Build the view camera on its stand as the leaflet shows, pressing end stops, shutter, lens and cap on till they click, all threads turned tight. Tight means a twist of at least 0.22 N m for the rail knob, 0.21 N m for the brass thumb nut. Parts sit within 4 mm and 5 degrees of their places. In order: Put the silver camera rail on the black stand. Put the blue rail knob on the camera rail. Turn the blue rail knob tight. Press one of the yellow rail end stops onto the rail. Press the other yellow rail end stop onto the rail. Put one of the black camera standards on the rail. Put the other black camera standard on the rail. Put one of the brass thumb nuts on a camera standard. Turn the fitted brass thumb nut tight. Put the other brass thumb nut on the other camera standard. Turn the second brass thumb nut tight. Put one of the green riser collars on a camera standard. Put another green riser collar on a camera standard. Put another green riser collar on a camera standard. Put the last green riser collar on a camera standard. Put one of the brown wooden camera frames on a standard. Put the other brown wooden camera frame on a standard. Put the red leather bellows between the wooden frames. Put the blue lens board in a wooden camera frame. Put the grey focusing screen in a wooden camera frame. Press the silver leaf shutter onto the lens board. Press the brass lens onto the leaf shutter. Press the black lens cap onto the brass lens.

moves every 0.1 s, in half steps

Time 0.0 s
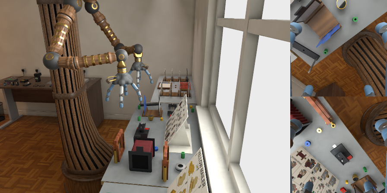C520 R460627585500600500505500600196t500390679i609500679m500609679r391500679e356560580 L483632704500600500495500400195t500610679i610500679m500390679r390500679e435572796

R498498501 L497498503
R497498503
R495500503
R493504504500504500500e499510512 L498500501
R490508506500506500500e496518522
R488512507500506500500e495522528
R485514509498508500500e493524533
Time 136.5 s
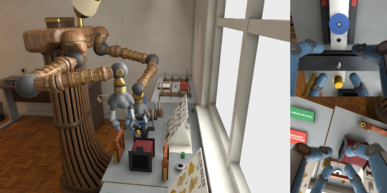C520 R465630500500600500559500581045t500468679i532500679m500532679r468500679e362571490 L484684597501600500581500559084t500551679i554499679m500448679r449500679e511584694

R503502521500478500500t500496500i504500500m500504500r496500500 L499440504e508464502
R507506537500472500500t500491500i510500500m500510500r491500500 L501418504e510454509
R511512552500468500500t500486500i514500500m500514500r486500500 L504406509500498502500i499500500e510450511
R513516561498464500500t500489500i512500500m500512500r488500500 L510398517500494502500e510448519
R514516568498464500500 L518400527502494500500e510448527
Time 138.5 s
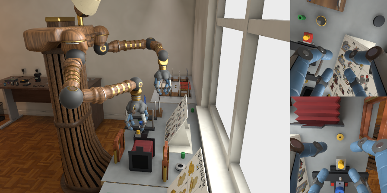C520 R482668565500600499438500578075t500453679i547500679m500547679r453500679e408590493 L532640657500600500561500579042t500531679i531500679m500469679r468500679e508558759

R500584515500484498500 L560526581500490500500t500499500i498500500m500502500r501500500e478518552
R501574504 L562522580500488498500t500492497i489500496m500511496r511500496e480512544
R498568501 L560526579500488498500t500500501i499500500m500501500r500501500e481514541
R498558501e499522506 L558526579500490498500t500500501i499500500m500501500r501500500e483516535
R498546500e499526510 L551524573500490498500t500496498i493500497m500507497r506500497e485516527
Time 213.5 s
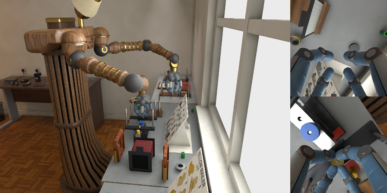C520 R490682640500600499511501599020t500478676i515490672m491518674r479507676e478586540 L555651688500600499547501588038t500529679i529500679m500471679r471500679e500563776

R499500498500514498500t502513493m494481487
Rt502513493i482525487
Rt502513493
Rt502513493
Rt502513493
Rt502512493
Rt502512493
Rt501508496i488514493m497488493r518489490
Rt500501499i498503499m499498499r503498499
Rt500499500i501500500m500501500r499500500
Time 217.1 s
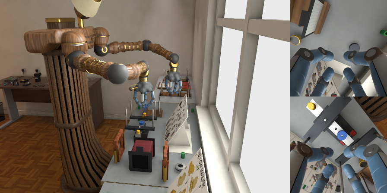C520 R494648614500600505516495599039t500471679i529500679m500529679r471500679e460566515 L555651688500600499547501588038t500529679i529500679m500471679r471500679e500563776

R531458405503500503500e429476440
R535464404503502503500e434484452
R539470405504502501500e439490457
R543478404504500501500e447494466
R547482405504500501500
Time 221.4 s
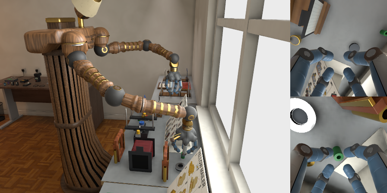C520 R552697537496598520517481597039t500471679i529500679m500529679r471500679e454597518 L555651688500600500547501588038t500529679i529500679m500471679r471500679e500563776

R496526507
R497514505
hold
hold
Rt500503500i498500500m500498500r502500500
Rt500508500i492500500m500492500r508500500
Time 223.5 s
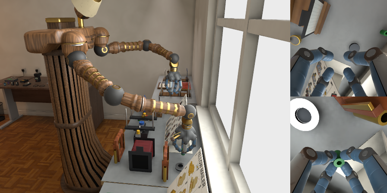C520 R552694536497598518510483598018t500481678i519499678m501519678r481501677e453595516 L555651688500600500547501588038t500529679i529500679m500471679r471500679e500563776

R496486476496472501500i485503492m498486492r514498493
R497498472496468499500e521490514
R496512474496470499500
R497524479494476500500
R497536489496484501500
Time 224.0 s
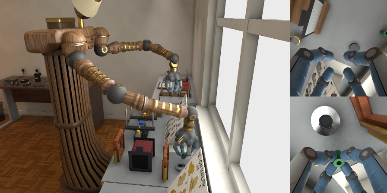C520 R552697529492599513485486598018t500481678i519499678m500519678r481500678e457594518 L555651688500600500547501588038t500529679i529500679m500471679r471500679e500563776

R497536497498492500500
R496522501
hold
R498498501
hold
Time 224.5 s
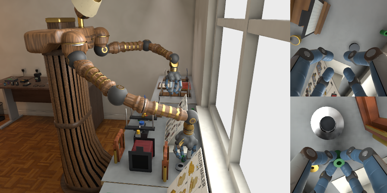C520 R551701529492599512483487598018t500481678i519499678m500519678r481500678e457597520 L555651688500600500547501588038t500529679i529500679m500471679r471500679e500563776

Ri486503492r514497491
hold
Rt500508496i489502494m499489494r511498494
Rt500503499i496501499m500496499r504500499
R498496501t500499500i501500500m500501500r500501501
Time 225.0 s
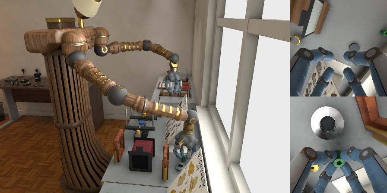C520 R551701529492599512483487598020t500481678i520499678m500520678r480500678e457597520 L555651688500600500547501588038t500529679i529500679m500471679r471500679e500563776

Rt500499500i501500500m500501500r499500500
Rt500498499i502500499m500501499r498500499
Rt500498499i502500499m500502499r498500499
Rt500494500i506500500m500506500r493500500
Rt500493501i507501501m500507501r493500501
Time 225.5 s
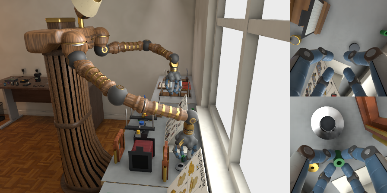C520 R551701529492599512483487598030t500475678i524499678m500524678r476500678e457597520 L555651688500600500547501588038t500529679i529500679m500471679r471500679e500563776

Rr494500501
R498494500m500503501
R498472500t500499500
R498450501m500501500r499500500
R498456501498504500500i501500500e507476496
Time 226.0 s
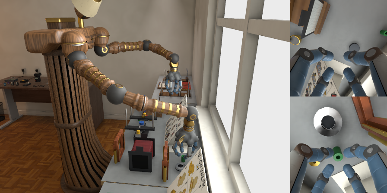C520 R551695529492599512483487598038t500471678i529500679m500529679r471500679e456594518 L555651688500600500547501588038t500529679i529500679m500471679r471500679e500563776

R500472502498510501500
R503482503498518501500
R505488503496526499500
R510488502494532499500
R512488503494536500500t500496500i503500500m500504500r497500500
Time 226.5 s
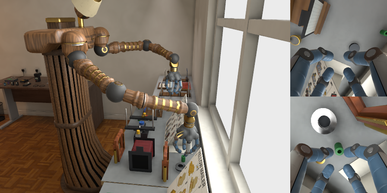C520 R554691529495599509506491599038t500471678i529500679m500529679r471500679e456591517 L555651688500600500547501588038t500529679i529500679m500471679r471500679e500563776

R512490503496536501500t500491500i509500500m500509500r491500500
R514490503494536499500t500486500i514500500m500514500r486500500e515494512
R514490503494536499500t500483500i517500500m500517500r483500500e515492512
R514490502495536497500t500486500i515500500m500515500r485500500e516494510
R514492502495536497500
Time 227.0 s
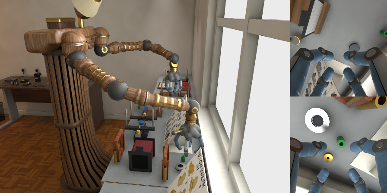C520 R558689529498600505540496591078t500451678i548500678m500548678r452500679e458589518 L555651688500600500547501588038t500529679i529500679m500471679r471500679e500563776

R514494503497536497500
R514494503497536497500
R512496503497536497500
R512496503495536497500
R512498503495536497500e516500517
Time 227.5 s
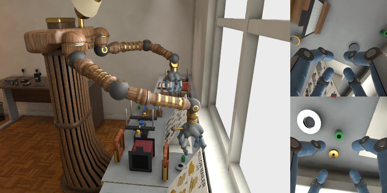C520 R562688530502600501570498572083t500449678i551500679m500551678r449500679e460589519 L555651688500600500547501588038t500529679i529500679m500471679r471500679e500563776

R507500504497532497500e515500514
R504504501499526498500e511504513
R502512500499516498500
R500516500499506498500
R496512501
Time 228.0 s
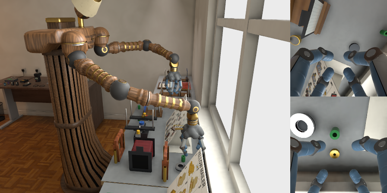C520 R564692530504600499581497559083t500449678i551500679m500551679r449500679e461589521 L555651688500600500547501588038t500529679i529500679m500471679r471500679e500563776

R496502501
R498498501500500500500
hold
hold
R498520501
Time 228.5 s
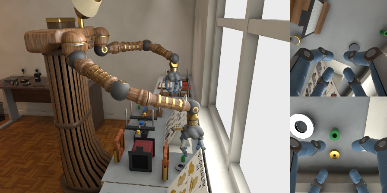C520 R564692530504600499581497559083t500449678i551500679m500551678r449500679e461590521 L555651688500600500547501588038t500529679i529500679m500471679r471500679e500563776

R498544500
R498548501
R498538501
R498532501
R498528501
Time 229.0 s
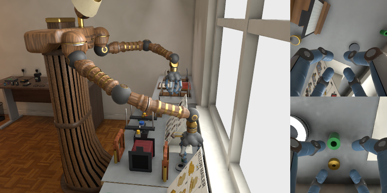C520 R563704530504600500581497559083t500449678i551500679m500551679r449500679e462597525 L555651688500600500547501588038t500529679i529500679m500471679r471500679e500563776

R498514501500500500500
hold
R498498501
Rt500502500i498500500m500498500r502500500
Rt500507500i492500500m500492500r508500500
Rt500511500i489500500m500489500r511500500
Rt500511500i489500500m500489500r511500500
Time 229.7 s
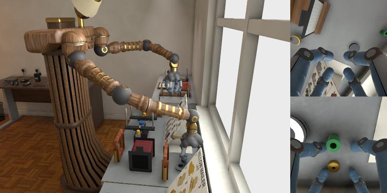C520 R564706530504600499581497559071t500455678i545500679m500545679r455500679e462598526 L555651688500600500547501588038t500529679i529500679m500471679r471500679e500563776

Rt500511500i489500500m500489500r511500500
Rt500499499i499500499m500499499r502500499
Rt500501498i495500497m500495497r506500497
Rt500512496i483500493m500482493r518500493
Rt500517494i478500491m500477491r523500491
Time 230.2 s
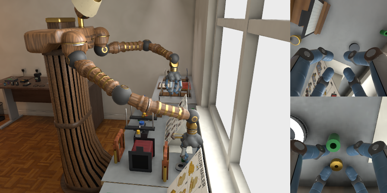C520 R564706530504600499581497559049t500465677i533500676m500533676r467500676e462598526 L555651688500600500547501588038t500529679i529500679m500471679r471500679e500563776

Rt500513496i482500494m500482494r518500493
Rt500504499i494500499m500493498r507501498
Rt500501501i499500501r505503498
Rt500498501i503500502m497499499r502504499
Rt500501500i499500500m497496498r505503498
Rt500502499i498500499m497494497r506503497
Rr507503497
hold
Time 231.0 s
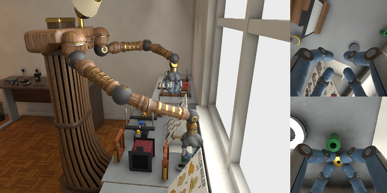C520 R564705530504600499581497559023t500479673i517500671m503521673r479497673e462598526 L555651688500600500547501588038t500529679i529500679m500471679r471500679e500563776

hold
Rm497494497
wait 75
Rt500498500i501500500m497496498r504503497
Rt500487503i514500504m497509502r490503502
Rt500473506i530500508m497526506r474504506
Rt500471505i535500507m498532506r468503506
Rt500480503r475501504
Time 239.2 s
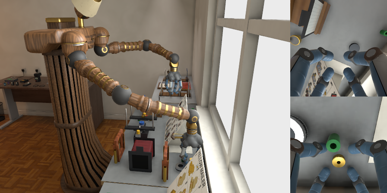C520 R563706530504600499581497559076t500451678i546500678m500546678r454500678e462598526 L555651688500600500547501588038t500529679i529500679m500471679r471500679e500563776

Rm500513501
Rt500496500
Rt500497500r497500500
R498490500e511494507
R498474500t500500501r497500500e508484500
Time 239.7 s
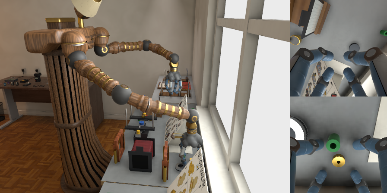C520 R563704530504600499581497559090t500444679i554500678m500554679r446499679e462597525 L555651688500600500547501588038t500529679i529500679m500471679r471500679e500563776

R500458500t500501500r498501500e505478497
R498448500
R498446500m499500500
R500454502
R500472502r501500500
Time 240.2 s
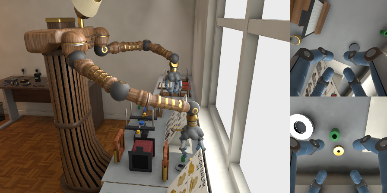C520 R564693530504600499581497559089t500445679i554500678m500554679r445500679e461591521 L555651688500600500547501588038t500529679i529500679m500471679r471500679e500563776

R498486500
hold
hold
R498498501
R498496501t500505500i496500500m500495500r505500500
R498492501t500510500i490500500m500490500r510500500
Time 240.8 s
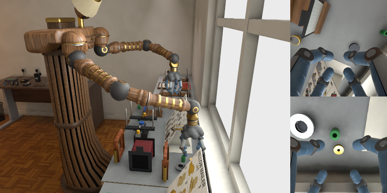C520 R564692530504600499581497559084t500448679i553500678m500552679r448500679e461590521 L555651688500600500547501588038t500529679i529500679m500471679r471500679e500563776

R500486500501502502500t500511500i489500500m500489500r512500500
R500484500501502504500t500512500i489500500m500488500r512500500
R500488502t500511500i489500500m500488500r512500500
R500494502501500502500t500507500i493500500m500493500r503500500
R500500502501500502500t500504499i494500498m500494498r507500498
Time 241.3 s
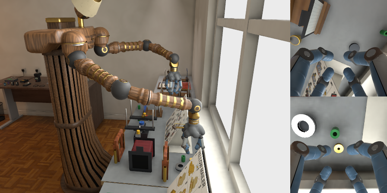C520 R564689529501600501581499558053t500464679i537500679m500536679r462500679e462589522 L555651688500600500547501588038t500529679i529500679m500471679r471500679e500563776

R498508501t500501500i499500500m500499500r502500500
R498512501m500499500r501500500
R498510500t500505498i492500497m500492497r507500497
R498506501t500501500i500500501m500500501r501500500
R498502501i499500500m501500500r501500500
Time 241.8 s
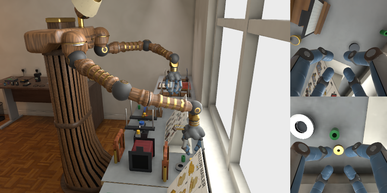C520 R564692530501600501581499558046t500467678i533500678m500532678r468500677e463591523 L555651688500600500547501588038t500529679i529500679m500471679r471500679e500563776

Rt500504499i494500498m500494498r507500498
Rt500499501i501500501m500501501r498500501
Rt500504499i493500498m500493498r506500498
R498510501t500498501i503500502m500503502r497500502
R498532501i501500501e518518525
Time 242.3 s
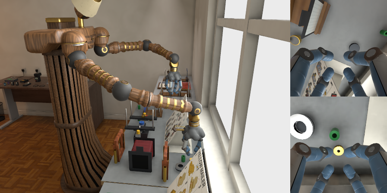C520 R564694529501600501581499558042t500469678i531500678m500530678r470500677e463592524 L555651688500600500547501588038t500529679i529500679m500471679r471500679e500563776

R498546501498498501500i503500502m500504502r496500502e519520532
R498542501
R498534501
R498528501
R496522501
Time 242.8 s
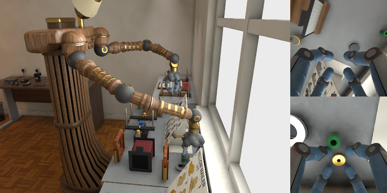C520 R564705530500600500581500559046t500467678i533500679m500532679r467500679e466597529 L555651688500600500547501588038t500529679i529500679m500471679r471500679e500563776

R496510501
hold
Rm500501500
Rt500504500i495500500m500495500r505500500
Rt500510500i489500500m500489500r510500500
Rt500511500i488500500m500488500r512500500
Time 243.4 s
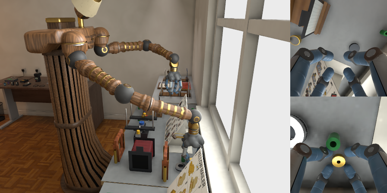C520 R564706530500600500581500559038t500471679i529500679m500529679r471500679e466598529 L555651688500600500547501588038t500529679i529500679m500471679r471500679e500563776

Rt500511500i487500500m500488500r512500500
Rt500500499i498500498m500497498r503500498
Rt500504496i492500494m499491494r509500494
Rt500510493i485500489m499483489r517500489
Rt500513493i481500489m499481489r520500489
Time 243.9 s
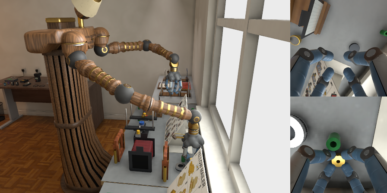C520 R564706529500600500581500559024t500478677i521500677m500521678r477500678e465598529 L555651688500600500547501588038t500529679i529500679m500471679r471500679e500563776

Ri483500490r519501489
Rt500511494m501482490
Ri484499491
hold
hold
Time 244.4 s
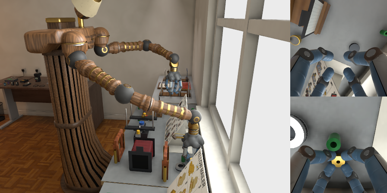C520 R564706529500600500581500559023t500479677i520500677m499521677r478499678e465598529 L555651688500600500547501588038t500529679i529500679m500471679r471500679e500563776

R498472501
R498446501
R494432499502498499500
R484430498502494499500e487464472
R467428492505484497500i485498492r519502490e468460455
